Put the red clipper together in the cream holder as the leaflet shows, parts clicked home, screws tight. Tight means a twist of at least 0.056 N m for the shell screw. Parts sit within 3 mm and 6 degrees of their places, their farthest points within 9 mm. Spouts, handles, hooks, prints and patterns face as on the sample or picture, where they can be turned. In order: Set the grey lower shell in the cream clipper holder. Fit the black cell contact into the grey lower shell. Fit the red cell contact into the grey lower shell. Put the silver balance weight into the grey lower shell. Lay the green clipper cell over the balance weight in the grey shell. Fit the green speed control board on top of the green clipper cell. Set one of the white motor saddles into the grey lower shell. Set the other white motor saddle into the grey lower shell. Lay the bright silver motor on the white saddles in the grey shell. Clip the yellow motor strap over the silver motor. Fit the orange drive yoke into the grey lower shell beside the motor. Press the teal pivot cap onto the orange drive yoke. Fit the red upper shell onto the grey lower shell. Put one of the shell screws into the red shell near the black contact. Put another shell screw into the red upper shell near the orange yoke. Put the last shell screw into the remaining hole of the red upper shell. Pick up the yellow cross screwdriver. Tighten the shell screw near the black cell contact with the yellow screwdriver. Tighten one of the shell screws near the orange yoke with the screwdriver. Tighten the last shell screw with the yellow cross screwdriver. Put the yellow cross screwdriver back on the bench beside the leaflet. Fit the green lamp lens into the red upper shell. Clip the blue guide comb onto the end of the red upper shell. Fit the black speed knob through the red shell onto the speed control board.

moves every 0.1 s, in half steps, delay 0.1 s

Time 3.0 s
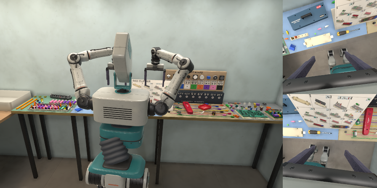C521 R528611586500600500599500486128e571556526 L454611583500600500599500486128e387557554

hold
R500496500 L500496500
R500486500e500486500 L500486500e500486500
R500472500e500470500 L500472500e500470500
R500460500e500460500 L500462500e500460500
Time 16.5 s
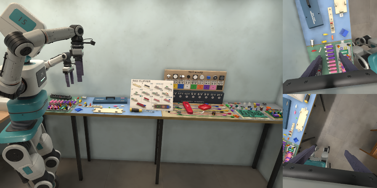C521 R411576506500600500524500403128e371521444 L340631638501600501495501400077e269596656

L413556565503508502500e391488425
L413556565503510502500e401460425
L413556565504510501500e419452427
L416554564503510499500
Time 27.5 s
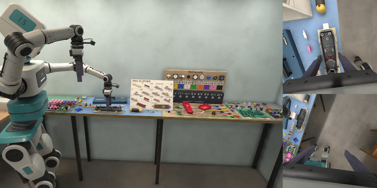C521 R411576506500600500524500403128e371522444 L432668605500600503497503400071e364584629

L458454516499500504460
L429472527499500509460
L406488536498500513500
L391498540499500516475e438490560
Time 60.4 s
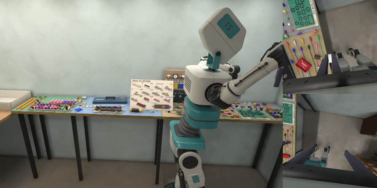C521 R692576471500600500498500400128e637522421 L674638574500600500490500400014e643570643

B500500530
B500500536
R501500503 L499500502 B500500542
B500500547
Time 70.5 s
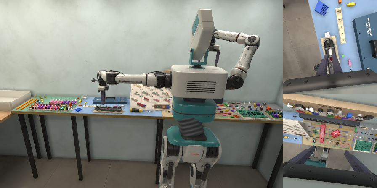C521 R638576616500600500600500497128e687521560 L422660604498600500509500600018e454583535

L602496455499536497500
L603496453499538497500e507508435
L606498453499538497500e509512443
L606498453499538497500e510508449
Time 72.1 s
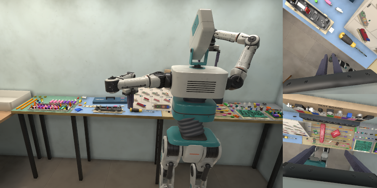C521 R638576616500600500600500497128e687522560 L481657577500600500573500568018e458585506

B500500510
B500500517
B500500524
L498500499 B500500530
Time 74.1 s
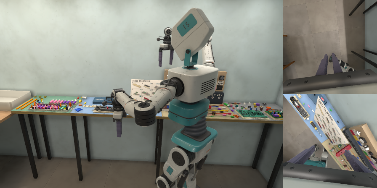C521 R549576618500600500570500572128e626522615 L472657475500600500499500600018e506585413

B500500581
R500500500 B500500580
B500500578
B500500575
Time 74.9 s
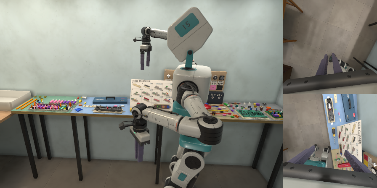C521 R507576587500600500530500595128e576522620 L503657426500600500454500589018e563585385

B500500555
B500500550
R501500503 B500500544
L499500502 B500500538
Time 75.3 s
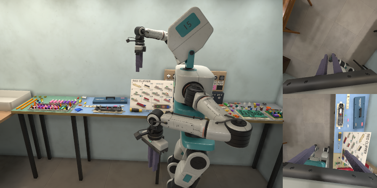C521 R497576572500600500514500599128e558522616 L519657412500600500440500580018e586585382

B500500532
B500500526
B500500519
B500500512
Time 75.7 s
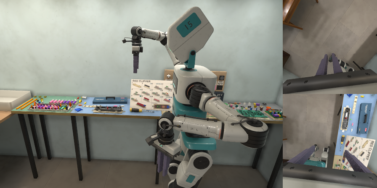C521 R492576563500600500504500600128e548522612 L529657406500600500432500574018e600585382

R502500501 L499500502 B500500506
B497500501
B489500499
B479500500
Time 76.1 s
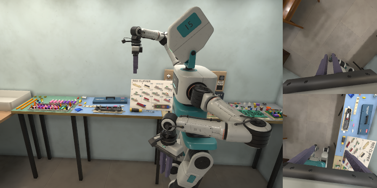C521 R492576562500600500503500600128e547522611 L531657405500600500431500573018e603585383

B469500500
B460500500
B453500500
B446500500
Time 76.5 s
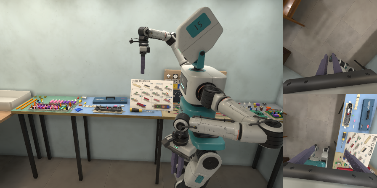C521 R507576562500600500503500600128e560522611 L546657405500600500431500573018e615585382

B441500500
B437500500
B434500500
B433500500
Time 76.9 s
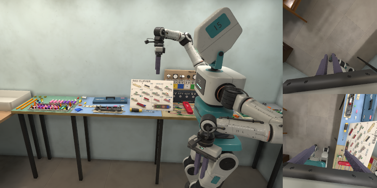C521 R534576561500600500503500600128e585522610 L573657404500600500431500573018e641585381

B434500500
B436500499
B439500499
B443500500
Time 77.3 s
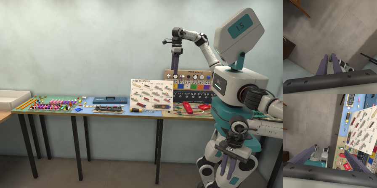C521 R563576560500600500503500600128e615522609 L602657403500600500431500573018e671585381

B450500500
L498500499 B457500500
B465500500
B474500500
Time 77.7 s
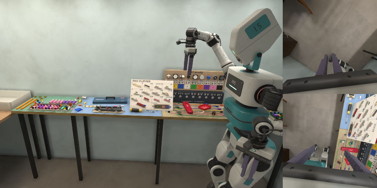C521 R585576559500600500503500600128e638522609 L624657403500600500431500573018e693585380

B484500500
B493500499
B499500493
B501500481
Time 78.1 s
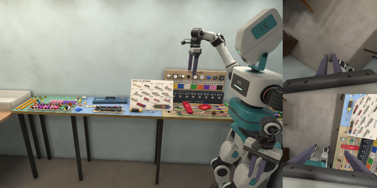C521 R591576559500600500503500600128e646522609 L630657403500600500432500573018e701585380

R499500502 L499500502 B500500467
R501500503 B500500454
B500500443
R501500503 L499500502 B499500435
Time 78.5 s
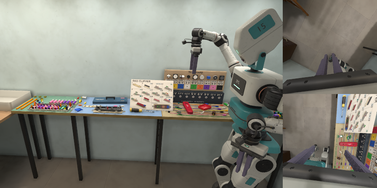C521 R597576571500600500515500599128e655522612 L617657410500600500440500580018e688585379

B499500430
B500500429
B500500430
B500500435
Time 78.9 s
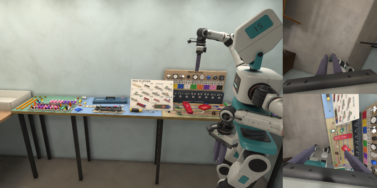C521 R612576590500600500535500593128e677522618 L597657429500600500459500591018e660585382

B500500442
B500500452
B500500464
R499500497 B500500478
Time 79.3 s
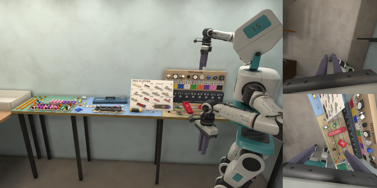C521 R626576602500600500551500586128e696522619 L584657446500600500475500597018e637585390

L499500497
R497500498
L501500498
hold
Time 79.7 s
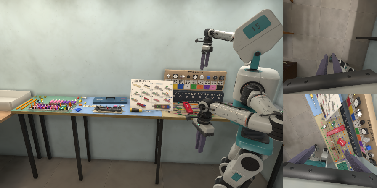C521 R628576603500600500553500585128e700522618 L582657448500600500477500597018e632585392

hold
hold
R502502501500500500460
R512510508500504500460e511512517
R525520517499508502460e526524534
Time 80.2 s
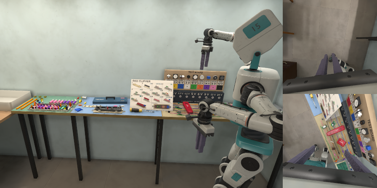C521 R628576603500600500553500585128e700522618 L582657448500600500477500597018e633585392

R548538532498512503500e554536548
R568554545498518506500e577556561
R583562553498520506460e591576565
R585566557498522506460e593592559
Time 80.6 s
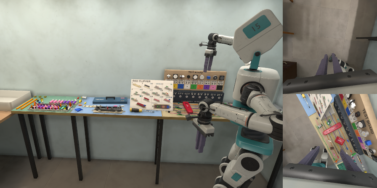C521 R640586611496600499562503578078e711530628 L583657448500600500477500597018e633585392

R584568554497524505462e592602549
R585570552497522505500e591612537
R585572552497522505500e589620521
R585572549497524505500e585630506
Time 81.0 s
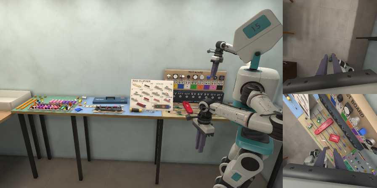C521 R659601624490600498574508566031e733553640 L582657448500600500477500597018e633585392

R584574547497524505500
R584576547497522505500
R584576547495522504500e575620452
R584578544495522504500e575600435
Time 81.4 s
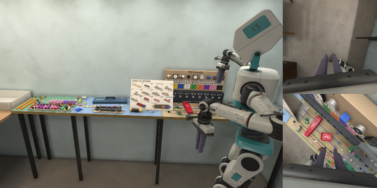C521 R677618634484599497584515551031e752584637 L583657448500600500477500597018e633585392

R585580542497522505500e576574418
R583582541497522505500e578544408
R580584539495524504500e578508405
R578588535495524504500e562502411
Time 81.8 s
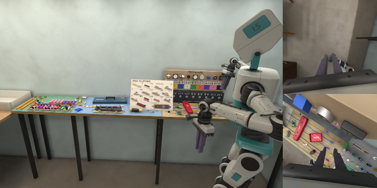C521 R695636643479598496591521535031e769601620 L583657448500600500477500597018e633585392

R574590530497522505500e542518420
R565588524497520505500e529524431
R549574516496516502500e517518453
R529560510497512501500e506514473
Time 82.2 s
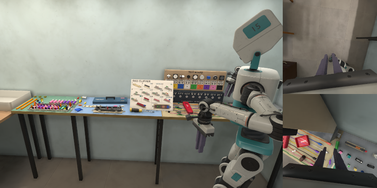C521 R711655649475597496595525519031e780604602 L583657448500600500477500597018e633585392

R514550507
R508544503
R504536501
R502530501
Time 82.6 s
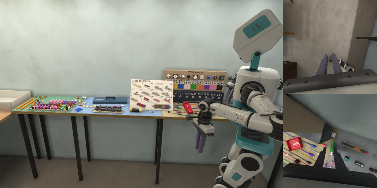C521 R714666650475597496595526515031e781606597 L583657448500600500477500597018e633585392

R500518500
hold
hold
R500500500
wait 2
R500510500e498512496
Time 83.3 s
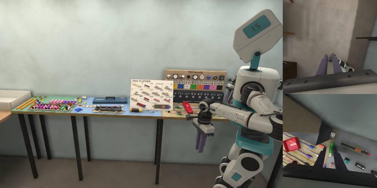C521 R714669651475597496595525515031e781606597 L583657448500600500477500597018e633585392

R498520499501500503500e499510494
R497526501e503492499
R500528500e506476506
R500524500e501488506
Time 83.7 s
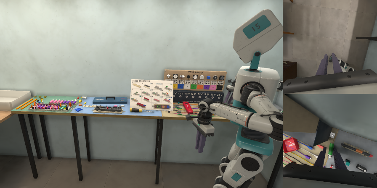C521 R714673650474596496595526515031e781606597 L583657448500600500477500597018e633585392

R500520500e499500502
hold
R500504500
R500504500500500500469
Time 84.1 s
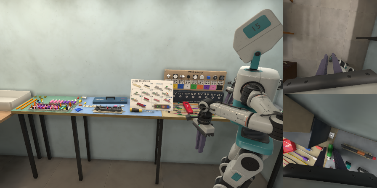C521 R714677651474596496595527515031e781605597 L583657448500600500477500597018e633585392

hold
hold
hold
hold
hold
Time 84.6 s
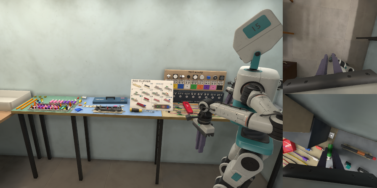C521 R714677651474596496595527516019e781605597 L583657448500600500477500597018e633585392

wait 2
R500488500
R501470498
R501452496
R498442489e503494495
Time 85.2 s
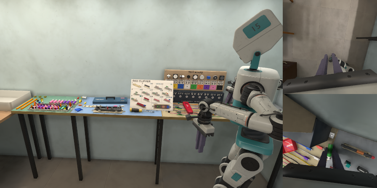C521 R714674650474596496595526515018e782604597 L583657448500600500477500597018e633585392

R491434477e502498494
R478432471501494498500e501494503
R443450467503478495500e488480543
R407474469504462491500e471474587
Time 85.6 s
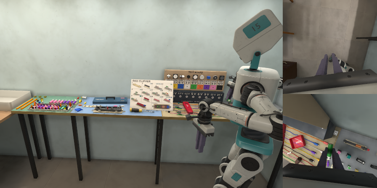C521 R713662647474597497595526516018e782602596 L583657448500600500477500597018e633585392

R389490472505456489500e448468614
R384494473507456490500e429460621
R384496473508456491500
R384494473508456491500
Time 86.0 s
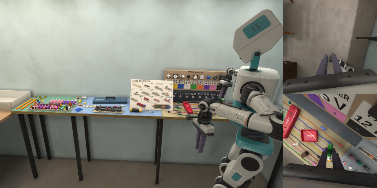C521 R689656639484599494587517547018e771594619 L583657448500600500477500597018e633585392

R384494473508456491500
R384494476508456491500
R389496476506456492500
R396496479506460492500
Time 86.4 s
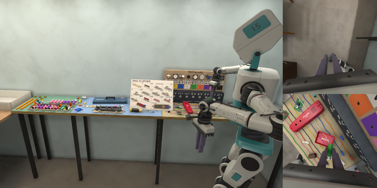C521 R667655634493600497570507571018e742580642 L582657448500600500477500597018e633585392

R422496484505472496500
R451496491503482499500e439478505
R478498497502492501500
R493498500
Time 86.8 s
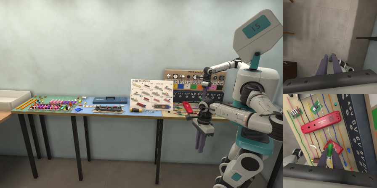C521 R646655629500600500548500588018e718572647 L582657448500600500477500597018e633585392

hold
hold
B500500501
B500500508
B500500520
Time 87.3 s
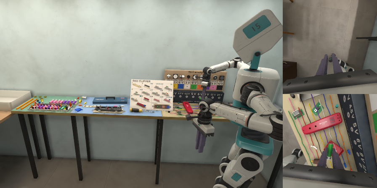C521 R645655629499600500547500588018e717571647 L583657448500600500477500597018e633585392

B500500534
R498500499 L501500498 B500500547
B500500558
R498498499500498500500 L501500498 B500500565
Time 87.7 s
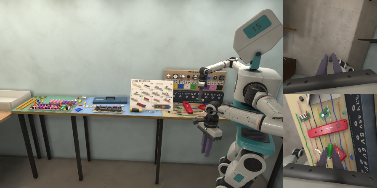C521 R634655624499600500539500592018e704571649 L589657438500600500468500595018e645585387

B500500570
B500500571
R500500500 B500500569
B500500565
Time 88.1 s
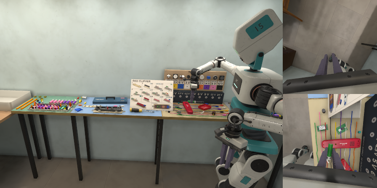C521 R612655610499600500517500598018e675571649 L608657418500600500449500586018e673585380

B500500558
B500500547
B500500535
R502500501 B500500522
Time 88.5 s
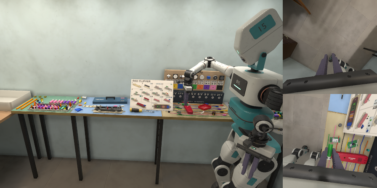C521 R596655594500600500500500600018e650571644 L626657405500600500434500575018e697585379

L499500502
R501500503500502500500 L497500501 B504500500
B510500499
B517500500
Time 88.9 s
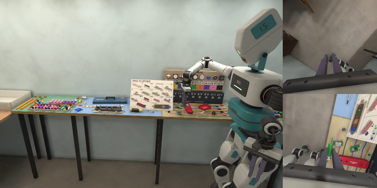C521 R593655591499600500496500600018e645571642 L630657402500600500431500573018e701585380

R498500499 B523500500
B529500500
B535500500
B540500500
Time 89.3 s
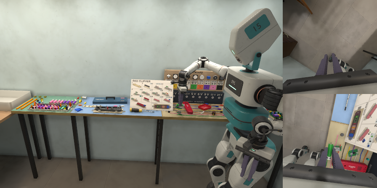C521 R583655591499600500497500600018e636571643 L620657403500600500431500573018e691585380

B545500501
B550500501
B555500500
B559500500
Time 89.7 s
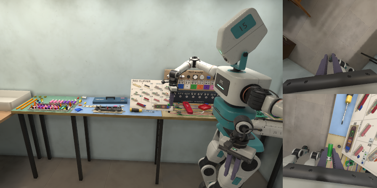C521 R563655591499600500496500600018e616571643 L600657403500600500431500573018e672585380

B562500500
B565500500
B567500500
B569500500
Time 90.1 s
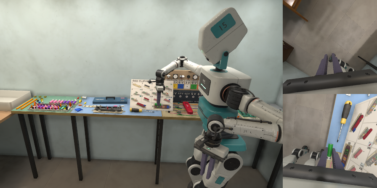C521 R535655592499600500496500600018e588571644 L573657404500600500431500573018e644585381

B570500500
B571500500
B572500501
B571500501
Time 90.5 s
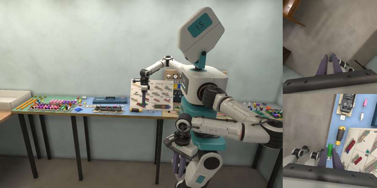C521 R508655593499600500496500600018e557571645 L545657405500600500431500573018e613585382

B570500500
L502500501 B568500500
B566500500
B563500500
